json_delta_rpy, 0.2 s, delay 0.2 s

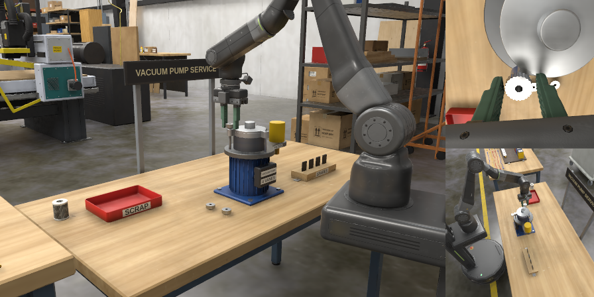R 569 -128 250, 0 0 -100, -99 15 0, 37. Base. Camera -97 1036 514, 50 -83 -25, -86 -51 0

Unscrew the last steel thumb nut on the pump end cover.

{"arm": {"position": {"x": -0.1, "y": 0.0, "z": 0.0}, "rotation": {"roll": 0.0, "pitch": -0.4, "yaw": 0.3}, "grip": 0.17}}
